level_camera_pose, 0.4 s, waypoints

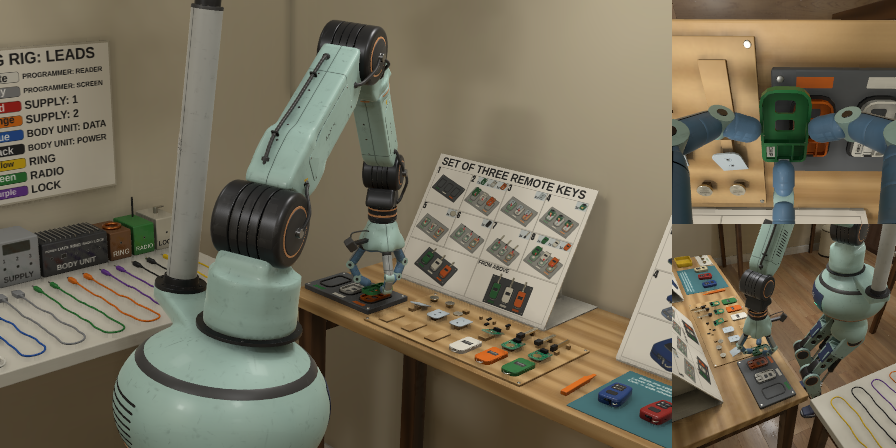R 105 730 1892, 1 100 0, -22 0 97, 39, tips 0 -28 132, 24 15 133, -23 13 132. Base. Camera 770, 0 30 95, 100 -2 0
R526683723501600500478500597039t500500500i500500500m500500500 B500500500

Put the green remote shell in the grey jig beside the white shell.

R510684745500600500478500597024t500502499i498497498m501499499
